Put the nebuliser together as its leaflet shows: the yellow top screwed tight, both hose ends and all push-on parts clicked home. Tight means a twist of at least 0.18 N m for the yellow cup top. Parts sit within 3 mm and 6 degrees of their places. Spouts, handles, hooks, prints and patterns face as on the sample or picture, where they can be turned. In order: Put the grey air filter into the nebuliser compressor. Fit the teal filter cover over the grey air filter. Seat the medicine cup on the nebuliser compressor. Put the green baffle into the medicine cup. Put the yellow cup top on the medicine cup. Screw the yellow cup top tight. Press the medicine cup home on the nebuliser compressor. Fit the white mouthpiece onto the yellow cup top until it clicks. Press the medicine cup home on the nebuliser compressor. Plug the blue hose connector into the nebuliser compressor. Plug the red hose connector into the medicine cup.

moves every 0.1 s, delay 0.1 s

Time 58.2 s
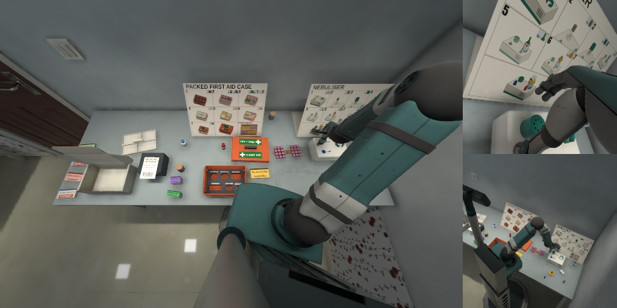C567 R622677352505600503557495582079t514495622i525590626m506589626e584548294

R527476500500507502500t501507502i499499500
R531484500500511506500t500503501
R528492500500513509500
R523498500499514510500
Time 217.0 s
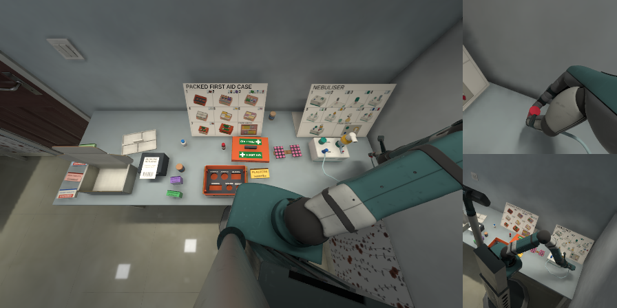C567 R674673324504589546600498495004t514532624i516558625m506544564e605552277

R454495509499492499500
R457499510499492500500
R462502512500493500500
R474506512500494500500
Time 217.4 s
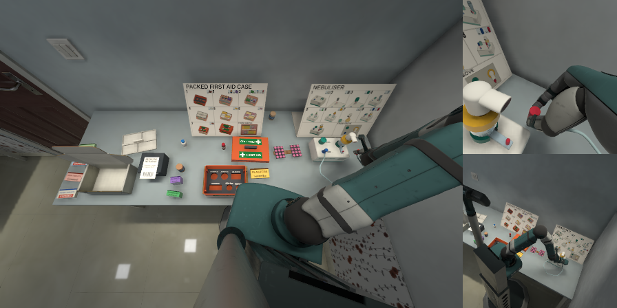C567 R655671327501589545600496507004t513532624i516558625m506545563e597546279

R485508511500496500500t507531487
R493505508
hold
R499500501
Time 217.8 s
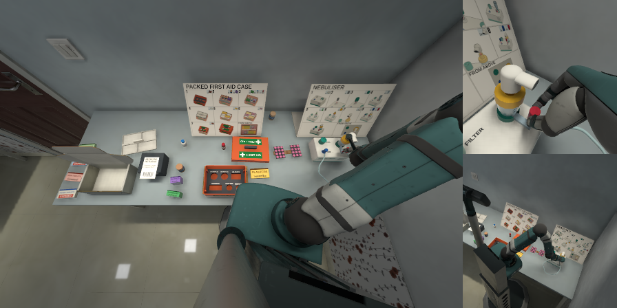C567 R647674331498589545599496513004t513532624i516558625m506545563e596547282

hold
Rt507529488i505473487
R500501500500500501500t507528489i505474488
Rt507527489i505475488
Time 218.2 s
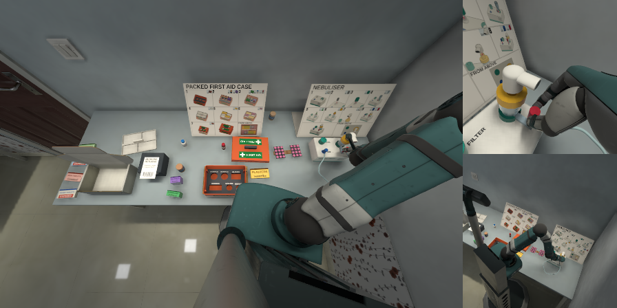C567 R647674331498589545599496513004t514532624i516558626m506545563e596547282

R501500500499501502500t507526490i504476489
R501500500t506525490i504477489
R501501500500501502500i504477490
R500501500500501502500t506525491i504478490
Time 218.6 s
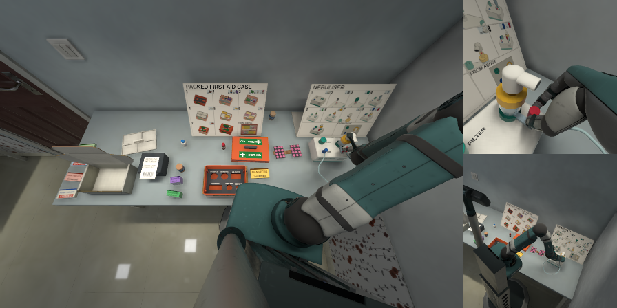C567 R647674331496590544599498512004t515532624i517558625m506545563e595547282

Rt506524491
R500500500499500501500
R501501500499501502500
R501501500499501502500
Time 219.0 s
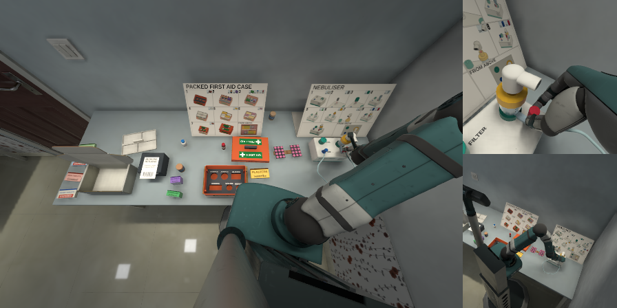C567 R647675331494590543599501511005t516532624i516558625m506545562e595547282

R500501500499501502500
R500501500
R500503500
R501505500
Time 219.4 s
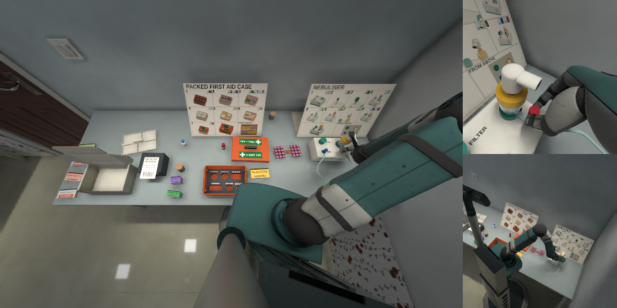C567 R647675331493590543599503510005t516532624i516558625m506545562e596547282

R501505500
R500505499t504524491i504479491
R500507499
R500500500
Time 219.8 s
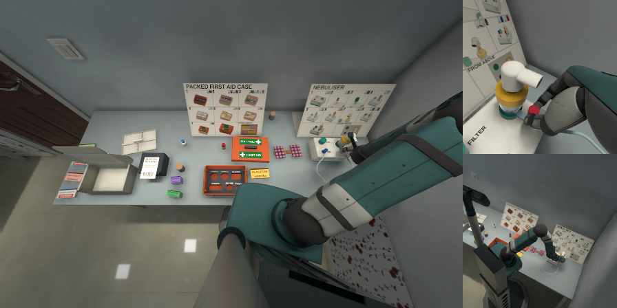C567 R647676332493590543599503510005t518532624i516558625m506545562e597548283

hold
hold
hold
hold
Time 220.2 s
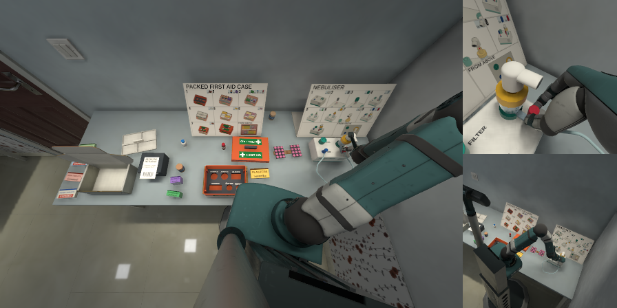C567 R647676331493590543599503510005t517532624i516558625m506545562e596548283

hold
R500500499
R500499498t502524491
R499499498
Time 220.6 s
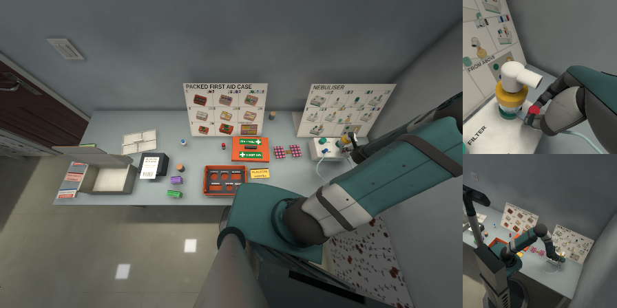C567 R647676331493590543599503510005t517532624i516558625m506545562e596548283

R499500498500501501500
R500502498
R501504499
R500505499
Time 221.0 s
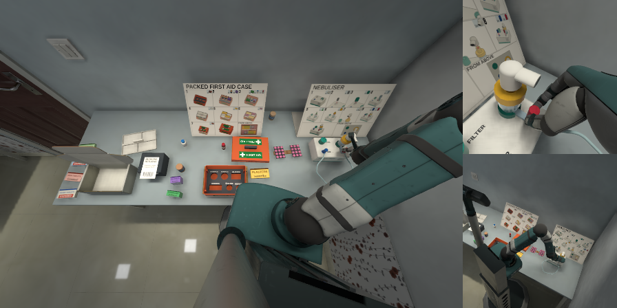C567 R647676331493590543599504509005t517532624i516558625m506545562e596547283

R500500500
hold
hold
Rt502523491i504478491
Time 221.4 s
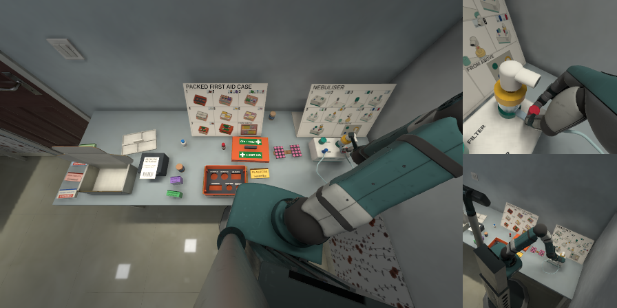C567 R647676331492590543599504509005t517532624i516558625m506545562e596547283

hold
hold
hold
hold
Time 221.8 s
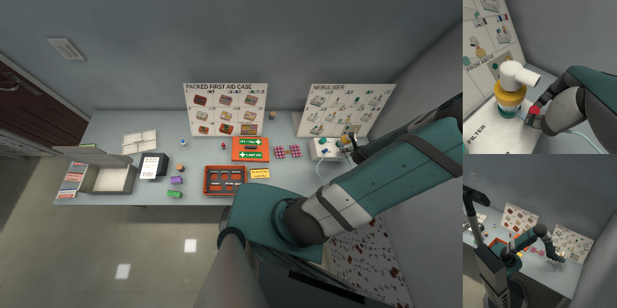C567 R647676331492590543599504509004t516532624i516558626m506545562e596547283

R501500499500500499500
hold
R501502499
R501504500
R501505500
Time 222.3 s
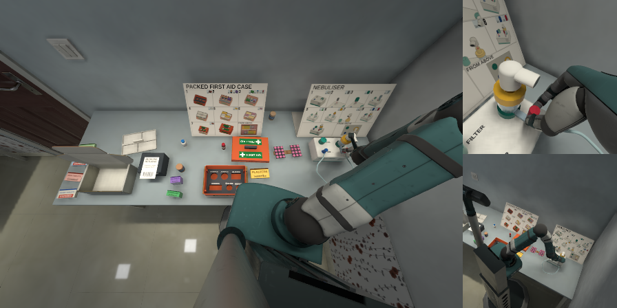C567 R647676330493590543599503510004t516532624i516558626m506545562e596548283

R500500500
hold
R501501500
hold
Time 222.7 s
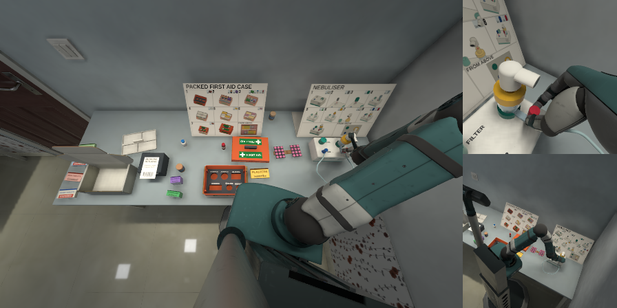C567 R647676330493590543599503510005t516532624i516558626m506545562e596548282

hold
hold
hold
hold
R500502500
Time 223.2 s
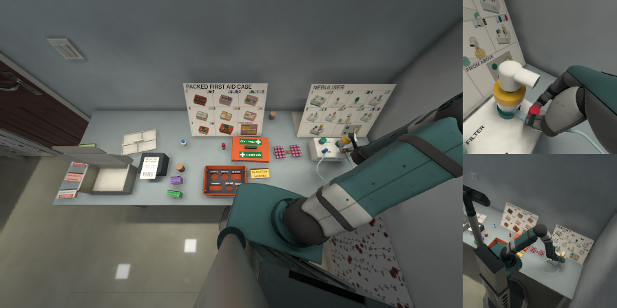C567 R647676331493590543599503510005t516532624i516558626m506545562e596548283

hold
hold
R501503499
R500502500
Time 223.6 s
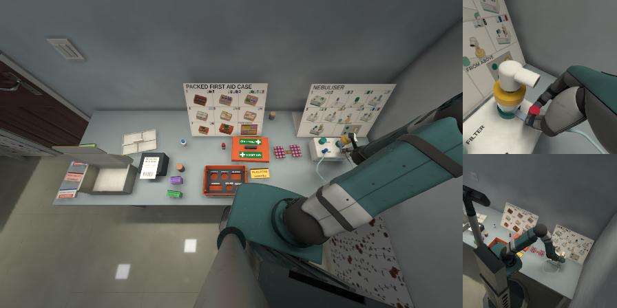C567 R647676331493590543599503510004t516532624i516558626m506545562e597548283

R500501500
R501501500t502524491
R500500499
R499499499
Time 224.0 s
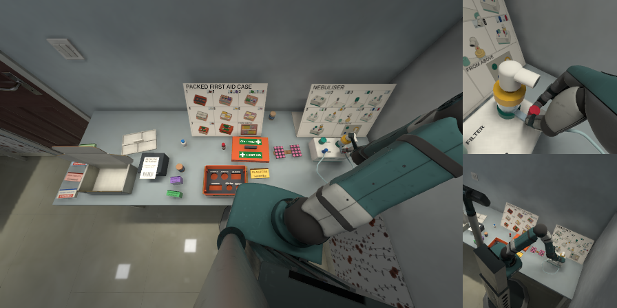C567 R647676331493590543599503510004t516532624i516558626m506545562e596548283

R499501500
R500502500
R500502500
hold
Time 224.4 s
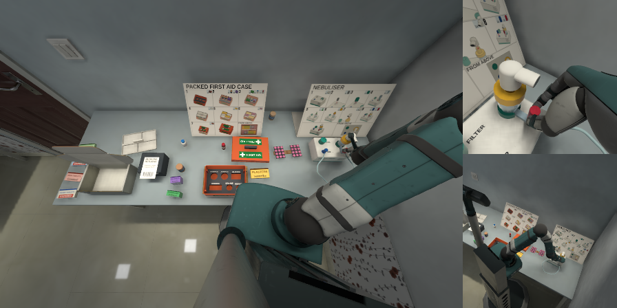C567 R647676330493590543599503510004t514532624i516558626m506545562e596548283

R500503500
R500502501
R501501502
hold
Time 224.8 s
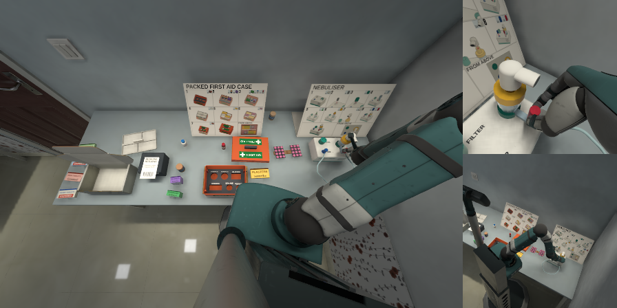C567 R647676331493590543599503510004t514532624i516558626m506545562e596548283

R501500501
hold
R502500500
R502498499t506523491
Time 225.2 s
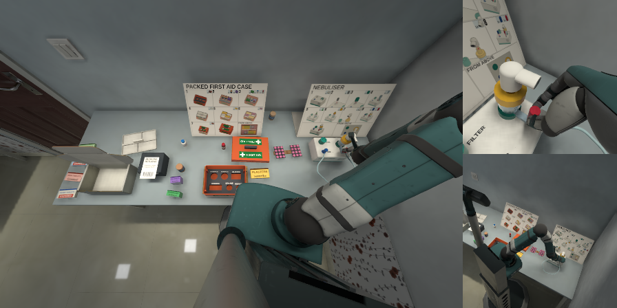C567 R647676331493590543599503510004t513533624i516559626m506545562e596548283

R500498499
R499501499
R499503500
R500503500
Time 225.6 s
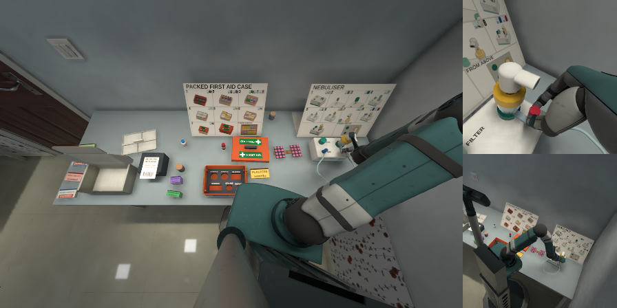C567 R647676331493590543599503510004t514532624i516559626m506545562e596548283

R500503500
R500503500
R500503500
R500504499
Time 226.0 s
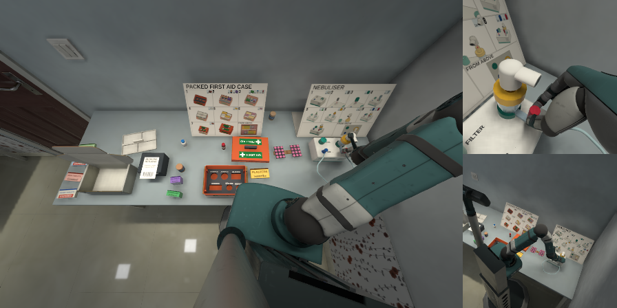C567 R647677331493590543599503510004t515533624i516559626m506545562e597548283

hold
R500503500
R500504500
hold
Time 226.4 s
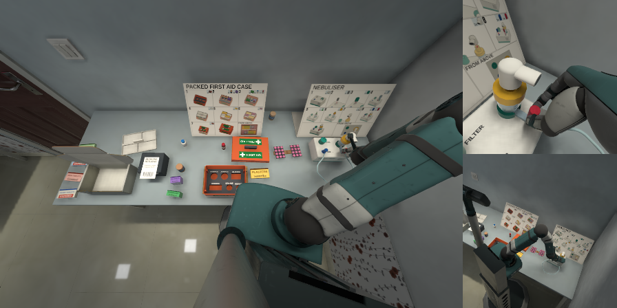C567 R648678331493590543599503510004t515533624i516559626m506545562e597549283

hold
R500504499
hold
R499504500
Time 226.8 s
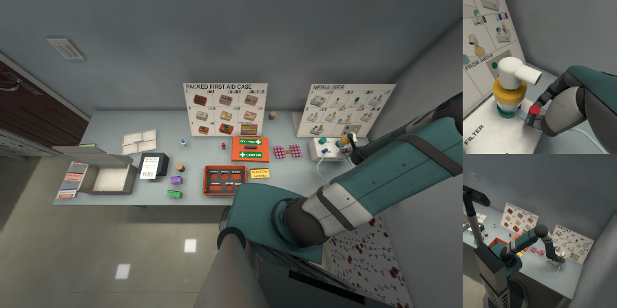C567 R648678331493590543599503510004t516533624i516559626m506545562e598549284

R499504500
hold
hold
R500503499
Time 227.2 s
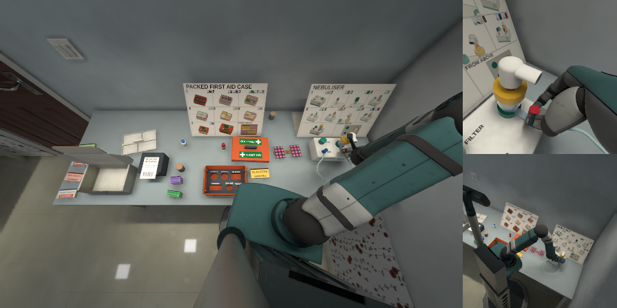C567 R648678331493590543599503510004t516533624i516559626m506545562e598549284

R500500500500500500500
hold
hold
hold
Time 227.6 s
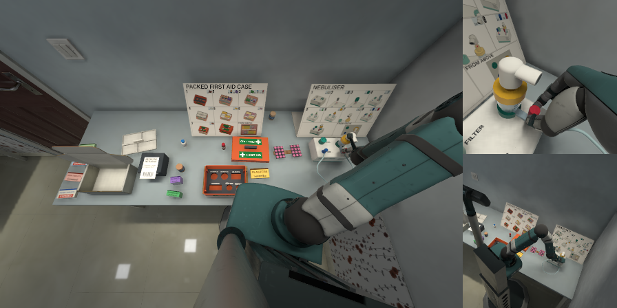C567 R648678331493590543599503510004t515533624i516559626m506545562e598549284

hold
R500504500
R499506500
hold
R499505499
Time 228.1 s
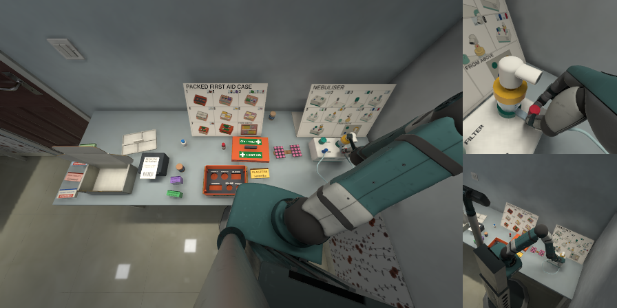C567 R648678331494590544600502510004t516533624i516559626m506545562e598550284

R499505499
hold
hold
R499507500t504526490i505473487
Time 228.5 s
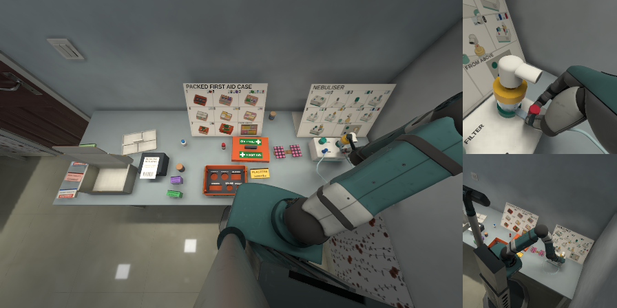C567 R648678331494590544600502510004t516533624i516559626m506545562e598550284

R499508499t504530487i506469484
R499508499t504531486i506468483
hold
hold
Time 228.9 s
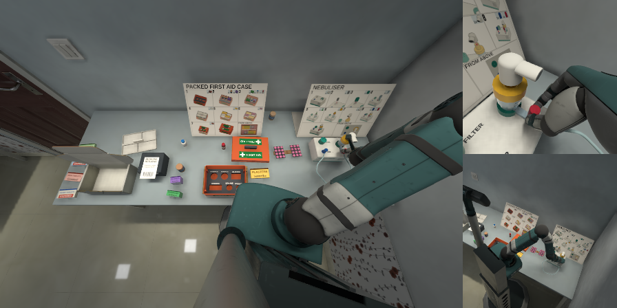C567 R648679331494590544600502510004t516533624i516558626m506545562e599550284

R500503500t502517495i502483494
R500501500t500501500i499500500
R500501500t500498500i500502500
R500500500t501497500i500504500
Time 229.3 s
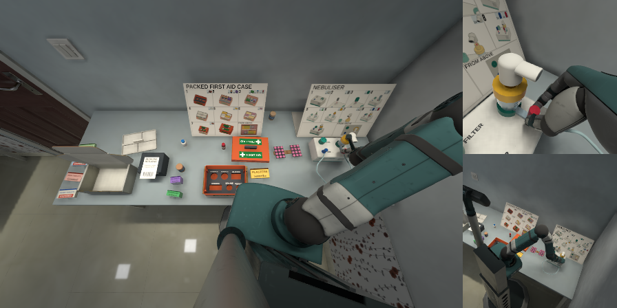C567 R648679331494590544600502510005t516531624i516559626m506545562e598550284

R501493498t500491499i500511499m500500502
R501485495500501500500t500490500i500511500m500497504
R500477490500502500500t499495500i499507500m500500505
R499472488500502500500t499500500i499501500m500500506
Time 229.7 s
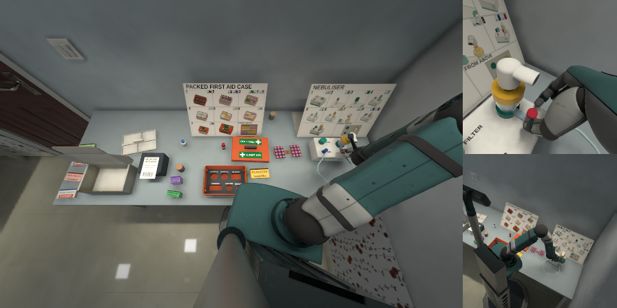C567 R647676330494590543600503509018t516523624i516569625m506544565e597548282

R498471485499502502500m500500506
R497474484498503503500t500501500i500499500m500500502
R497482484496503506500m500500502
R498492484494503508500m500500502
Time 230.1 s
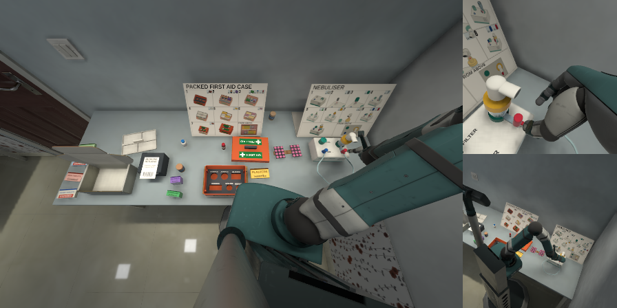C567 R647664324493590542600505505019t515523624i515571625m506543571e588539274

R498499483494503509500
R498503482495503509500m500500502
R497505482496503506500m500500502
R497505484498503502500
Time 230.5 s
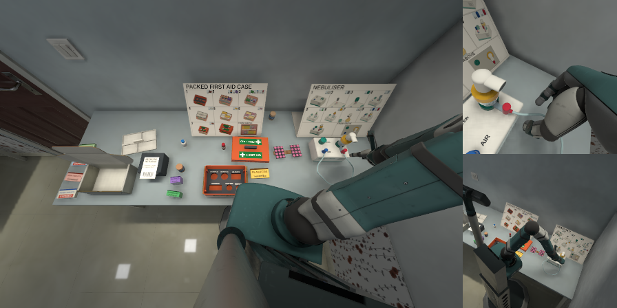C567 R645663316484592536598518500019t515523624i515570626m506543573e585536270

R499503490
hold
hold
R500501500
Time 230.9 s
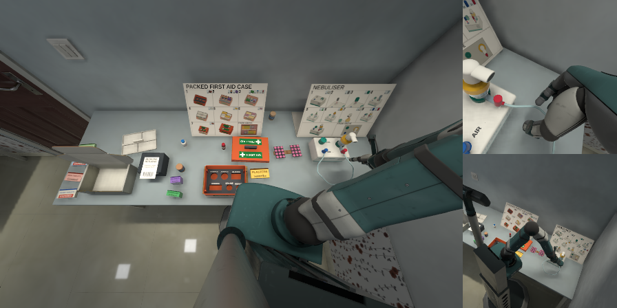C567 R644664312483592535598519497018t515523624i515570625m506543574e585536269

hold
hold
hold
hold
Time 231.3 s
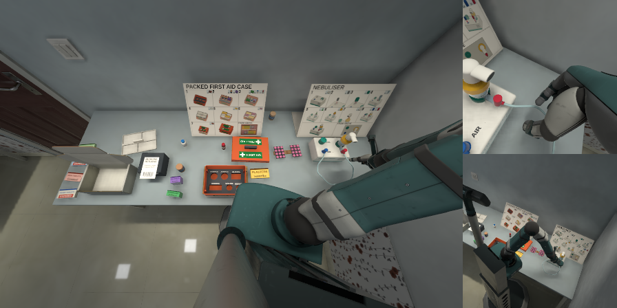C567 R644664312483592535598519497018t515523624i515570625m506543574e586536269

hold
hold
hold
hold
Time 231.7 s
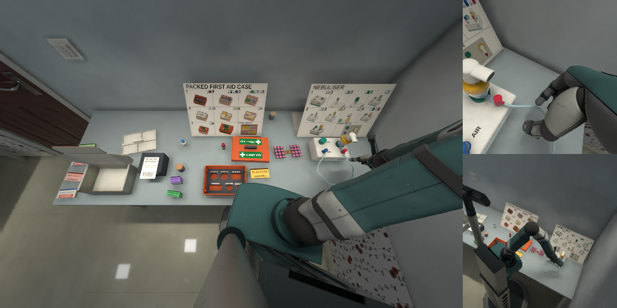C567 R644664312483592535598519497018t515523624i515570625m506543574e586536269

done
